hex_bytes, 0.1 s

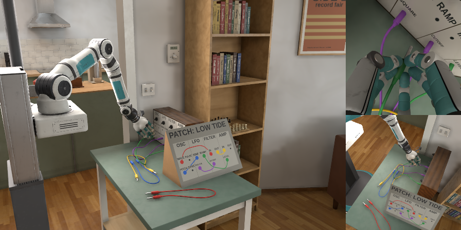R -150 622 1767, 53 78 32, 38 12 -92, 17, tips 0 -16 146, 15 -5 146, 10 13 146, -8 15 147, -16 -7 147. Base. Camera 735, 0 27 96, 100 1 0

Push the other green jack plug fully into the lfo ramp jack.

8867E584181386B867E8F800800800800800800800800800800800800800800800800800800
